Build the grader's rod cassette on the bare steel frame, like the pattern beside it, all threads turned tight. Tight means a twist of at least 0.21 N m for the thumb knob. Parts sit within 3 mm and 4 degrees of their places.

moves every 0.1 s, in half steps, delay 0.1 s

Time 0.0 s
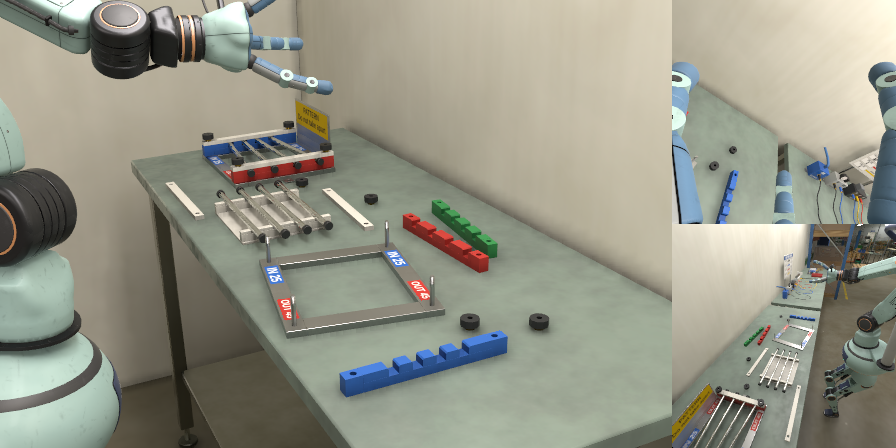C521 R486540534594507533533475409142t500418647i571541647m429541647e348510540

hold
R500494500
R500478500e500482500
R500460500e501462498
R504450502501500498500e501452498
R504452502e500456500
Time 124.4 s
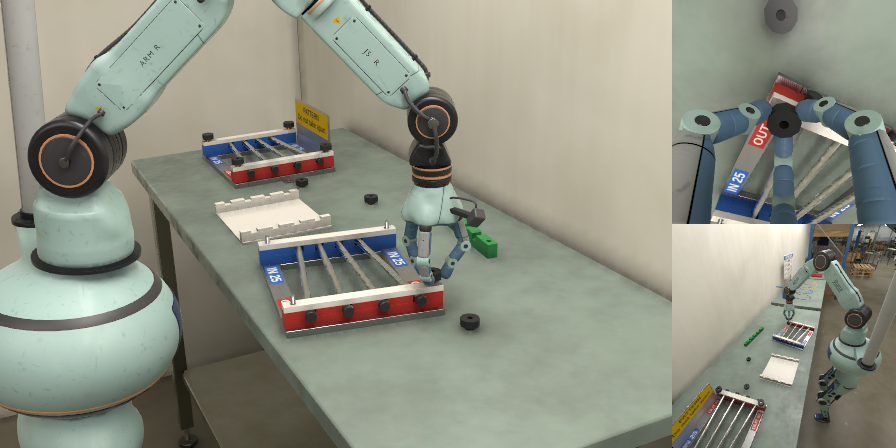C521 R528634546500600500401500483024t500479646i517510645m483509646e464514548

R498500499500450500500t500499500i501501500m499500500
R500500500497406501500t500497500i503502500m497502500
R500500500497386501500t500496500i504502500m497503500
R500500500500380500500
R500498500500380500500m498502500
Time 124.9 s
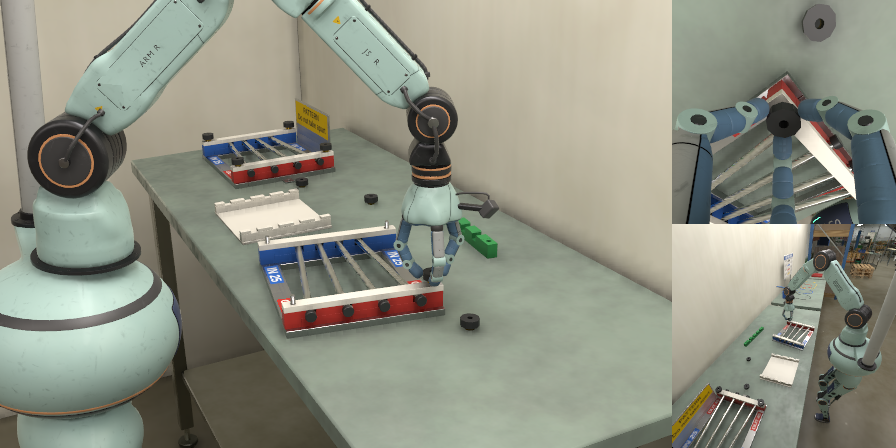C521 R528634546500600499427500432030t500476646i520512646m480510646e464514549

R500498500500380500500t500499500m498502500
R500500500499380502500i501501500
R500500500499380502500m498501500
R500500500500378500500i501501501
R500500500500380500500
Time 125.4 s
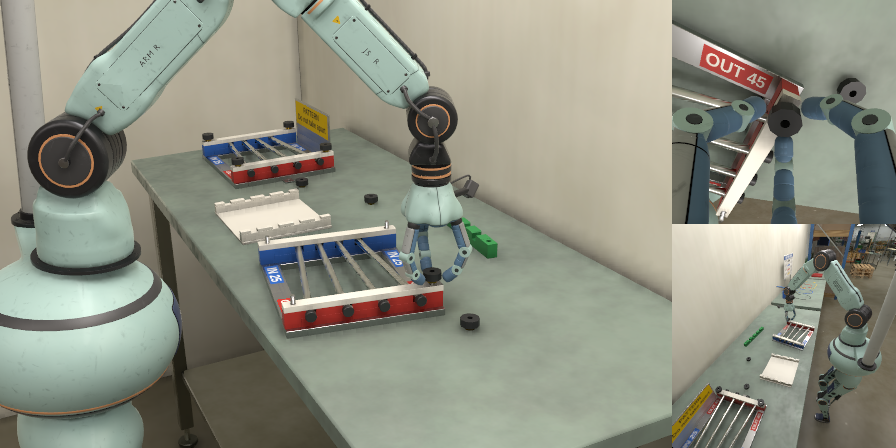C521 R528634546500600500529500404036t500474647i522513646m478513646e463514549

R500500500500380500500
R500500500499380502500
R501500498499380502500
R500500500500380500500
R500500500500382500500
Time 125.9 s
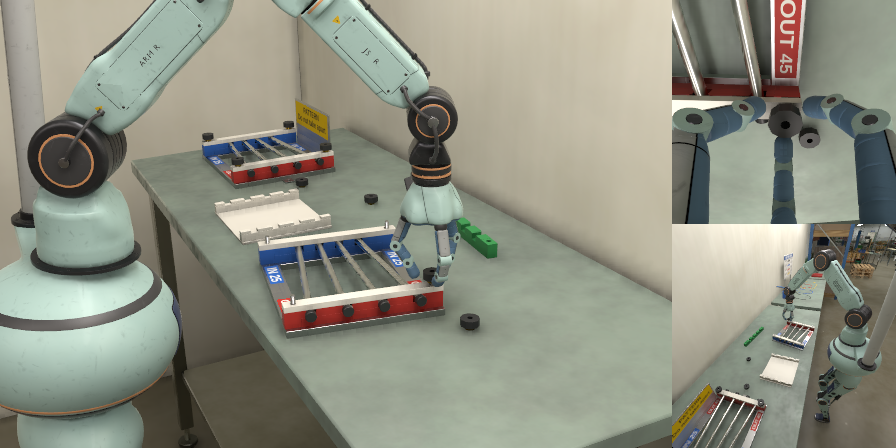C521 R528634546500600500599500485037t500474647i523514647m477513646e463514548

R500498500498380499500
R500500500498380499500
R500500500499380502500
R500500500499380502500
R500500500500380500500
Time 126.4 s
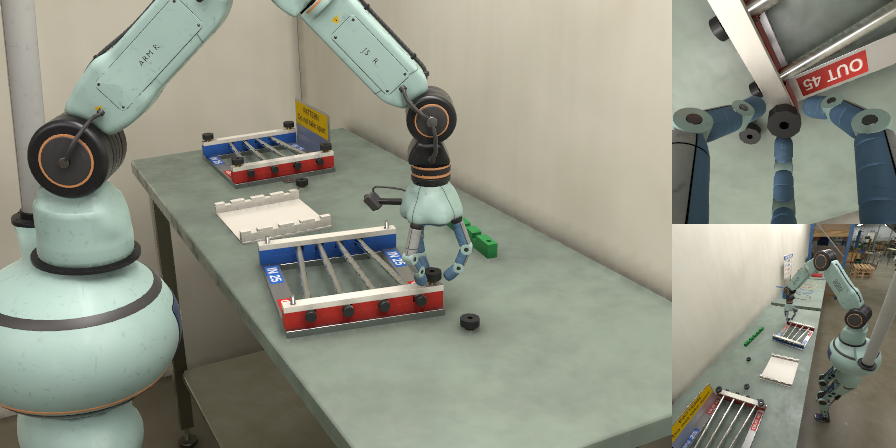C521 R528634546500600500556500583037t500474647i523514647m477513646e463514548

R500498500500380500500
R500498500498380499500
R500500500498380499500
R500500500499380502500t500505500i495497500m504498501
R500500500499380502500
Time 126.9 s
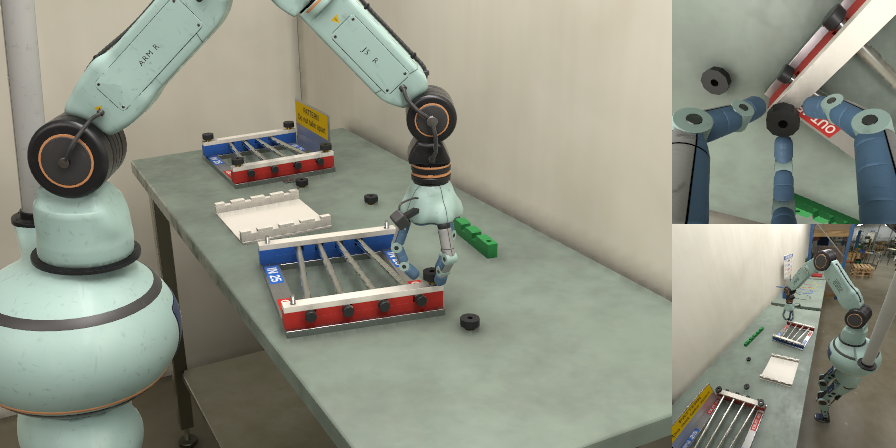C521 R528634546500600500450500587037t500474647i523514647m477513646e463514549

R500500500500388500500t500505500i495497500m504498500
R500500500500428500500t500502500i497498499m503499499
R500500500500482500500t500505498i494496497m506497497
R500500500500544500500t500508496i490494495m510494495
R500500500500594500500t500507497i492495496m509495496
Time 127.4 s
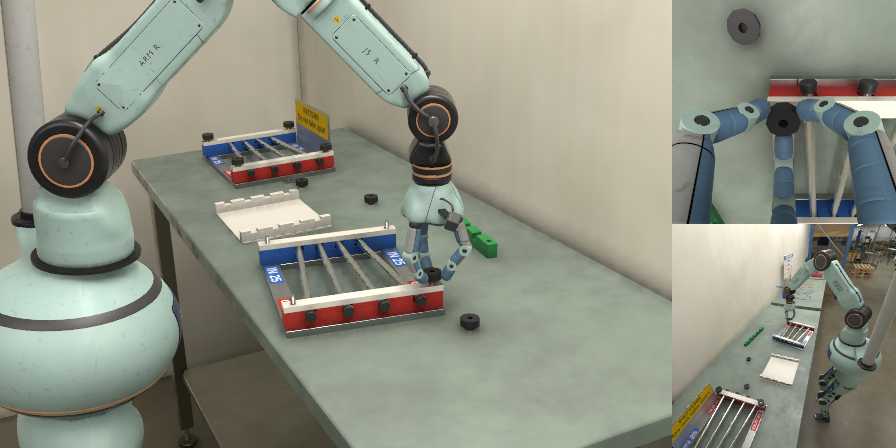C521 R528634546500600500404500529026t500479647i517510646m481511646e463514548

R500500500500616500500
R498498499501620498500t500507497i491495495
R498498499501620498500t500508496i489495494m510494495
R500500500500620500500t500509496i488494494m511493494
R500498500500620500500
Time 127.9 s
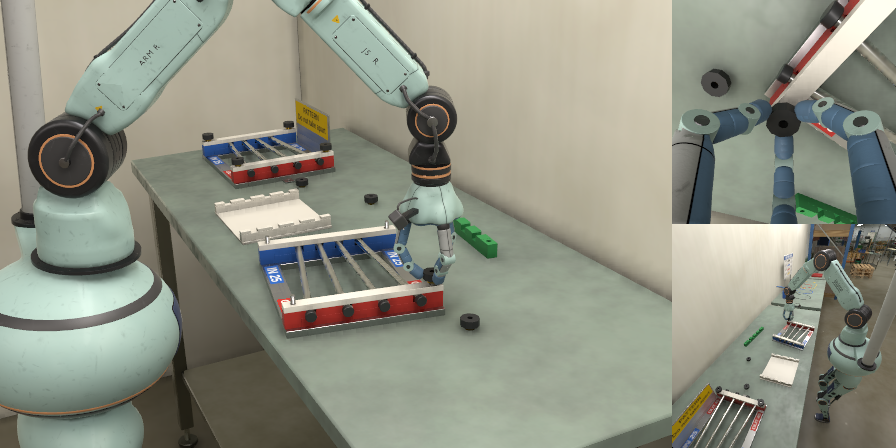C521 R528634546500600500474500597024t500480646i516510646m482510646e463514548

R500498500500620500500
R498498499502620501500
R498498499503620499500
R498498499501620498500
R498498499500620500500
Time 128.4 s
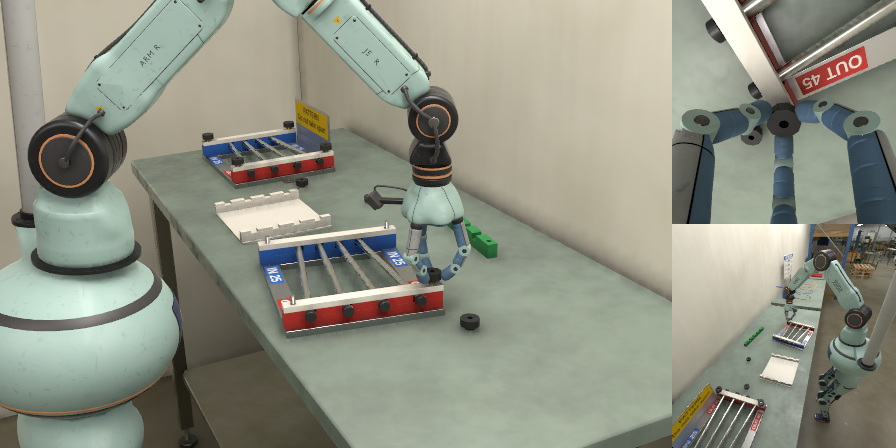C521 R528634546500600500576500565024t500480646i516510646m482510646e463514548

R500498500500620500500
R498498499500620500500
R498498499501622498500
R498498499501620498500
R498498499502618501500
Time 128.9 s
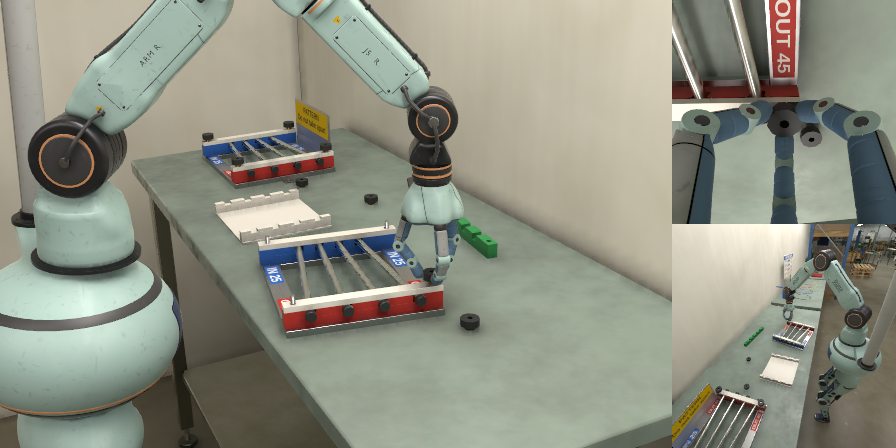C521 R528634546500600500591500460024t500480646i517510646m483510645e463514549

R500498500502620501500
R498498499500622500500
R498498499501620498500
R498498499501620498500
R498498499500620500500
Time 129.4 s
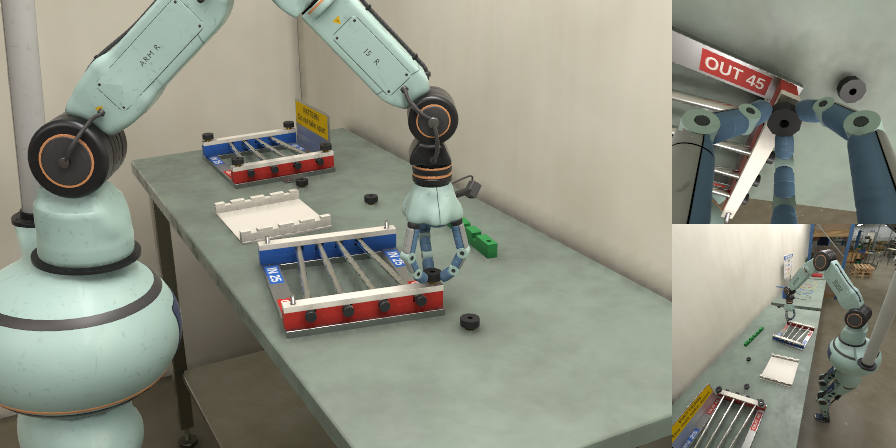C521 R528634546500600500503500400024t500480646i517510646m483510645e463514548

R500498500500620500500
R500498500500620500500
R500498500500620500500
R500498500500612500500i487495494m509493495
R498498499500572500500
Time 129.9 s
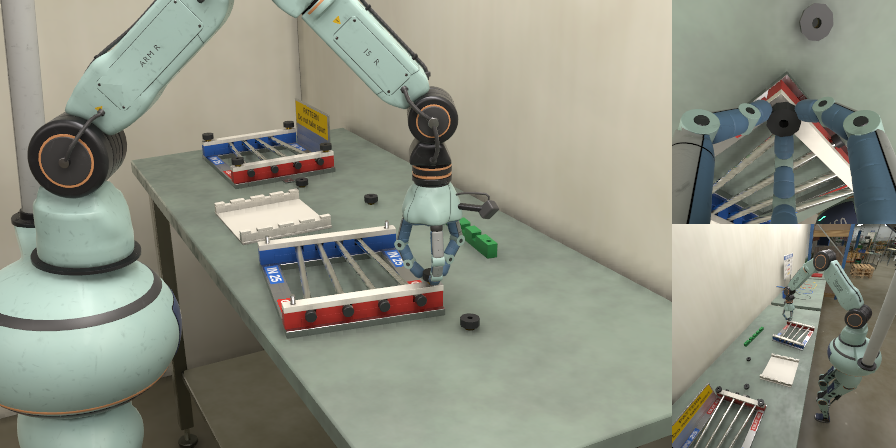C521 R528634546500600500412500453024t500480646i517509646m483510645e464514548

hold
hold
hold
R500498500500502500500t500505498i494497497m505497498
R500498500500494500500t500501500i500500501m501500500
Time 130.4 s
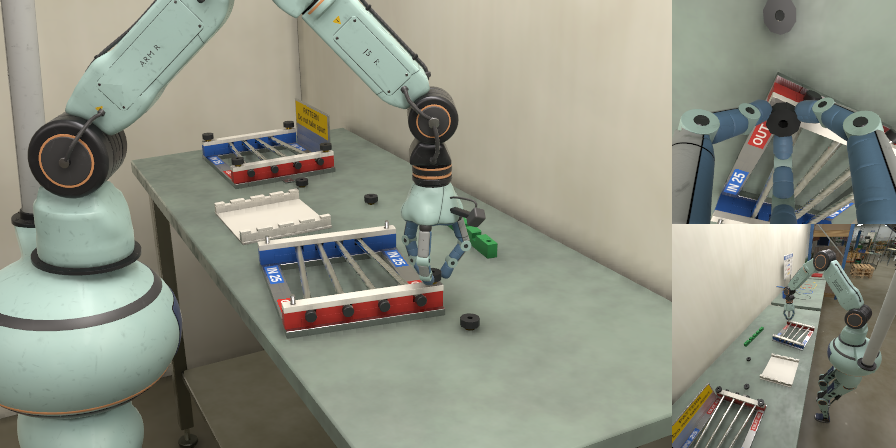C521 R528634546500600500401500483024t500480646i516510646m482509645e464514548

R500498500500452500500t500498500i502501500m498501500
R500500500500406500500t500496500i503502500m497502500
R500500500500384500500
R500500500500380500500m499501500
R500500500500380500500i502501500
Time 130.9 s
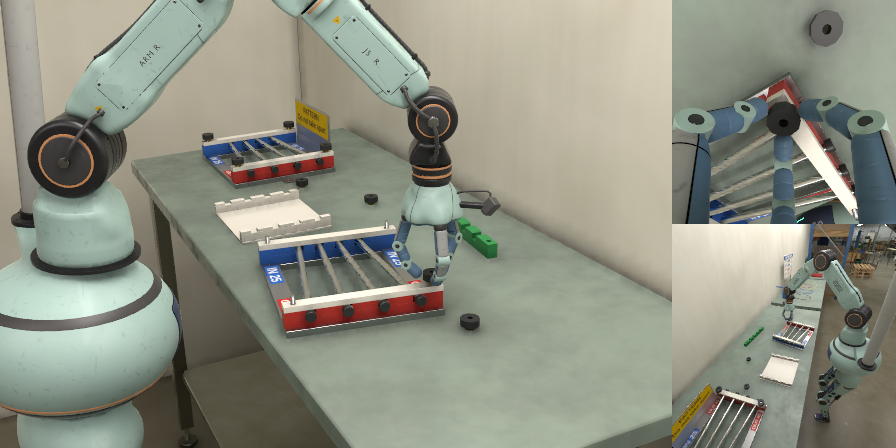C521 R528634546500600500434500425032t500475646i519512646m479511646e463514548

R500500500500378500500t500499500i503501500m499501500
R500500500500380500500
R500500500500380500500t500499500
R500500500498380499500m499501501
R500500500497380501500
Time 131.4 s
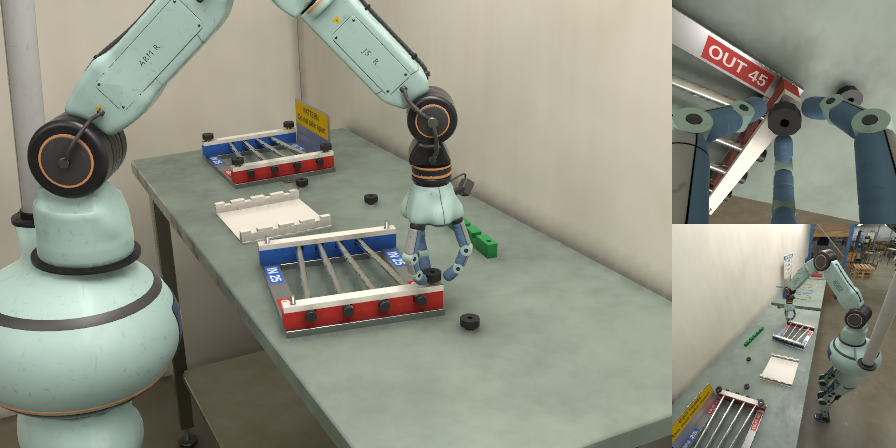C521 R528634546500600500539500408035t500474646i522513646m478512646e463514548

R500500500499380502500t500499500
R500500500499380502500i501500500
R500500500500380500500
R500500500500380500500
R500500500500380500500
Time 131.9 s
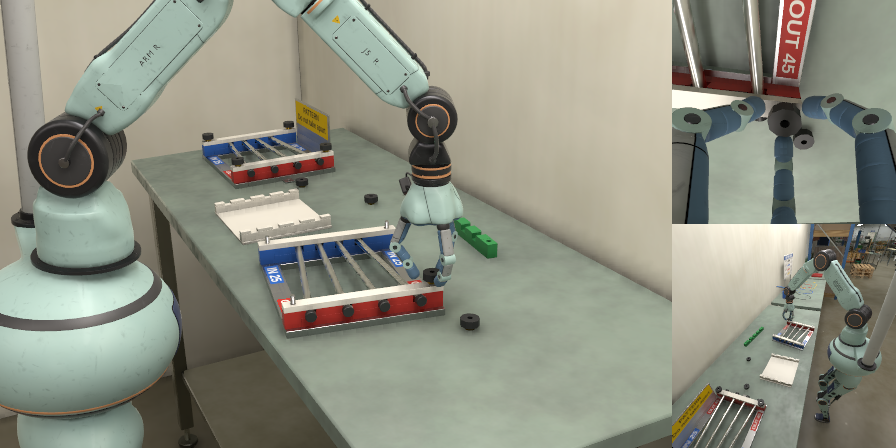C521 R528634546500600500600500496037t500473646i523513646m477513647e463514549

R500500500499380502500
R500500500499380502500
R500500500500378500500
R500500500498380499500
R500500500498382499500
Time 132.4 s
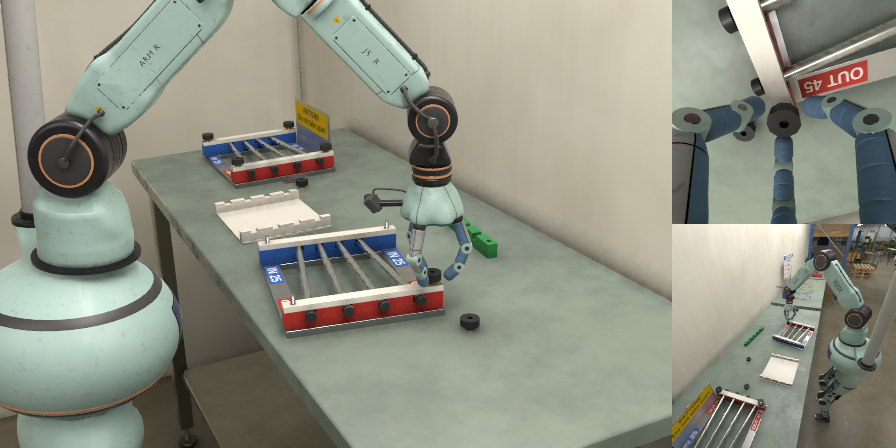C521 R528634546500600500547500588037t500473646i523513646m477513647e463514548

R500500500500380500500
R500500500499380502500
R500500500497380501500
R500500500500380500500t500504501i496498501m505498500
R500500500500380500500
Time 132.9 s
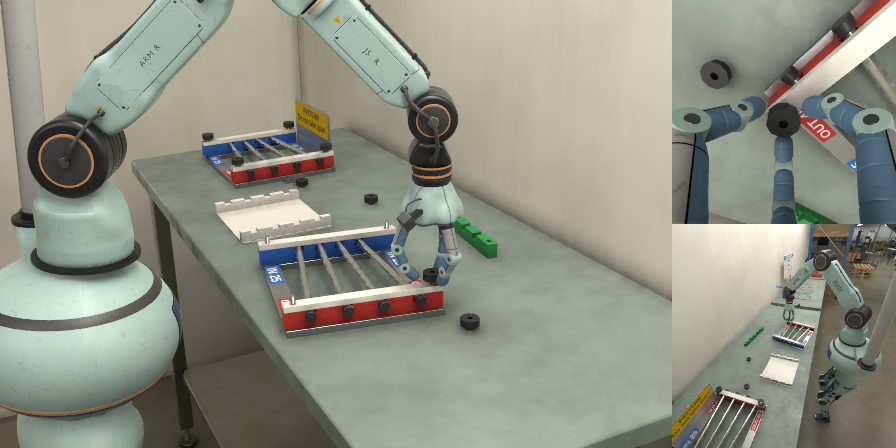C521 R528634546500600500441500581037t500473646i523513646m477513647e463514549

R500500500500388500500t500505500i496498500m505497500
R500500500500428500500i497498499m503498499
R500500500500480500500t500506498i492496497m508495497
R500500500500544500500t500509496i488493494m512493494
R500500500500594500500t500508497i490495496m510494495
